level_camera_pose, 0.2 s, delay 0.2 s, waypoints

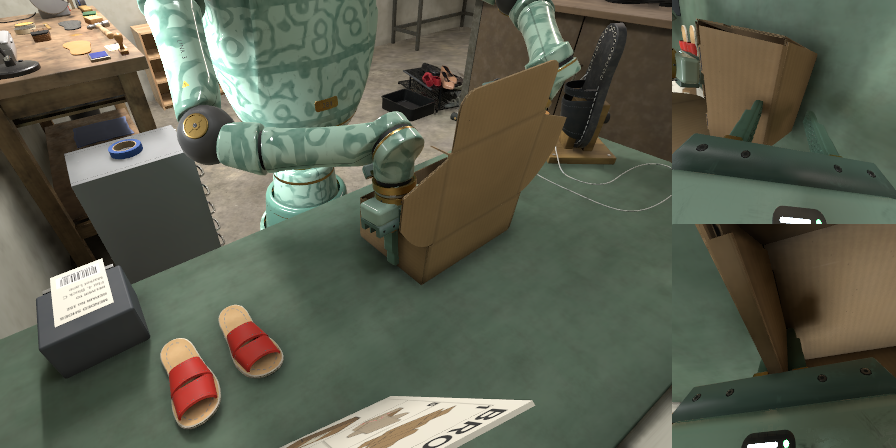R 86 481 503, 7 99 -12, 80 1 60, 9. L 285 408 669, -51 79 -35, 63 62 46, 58. Base. Camera 502, -3 63 78, 100 5 0
R522620376507599488580501560009 L571602417449579465563562546058 B500500500

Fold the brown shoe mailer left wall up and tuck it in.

R522622376506599487579503561007 L564601412455583467566556550056
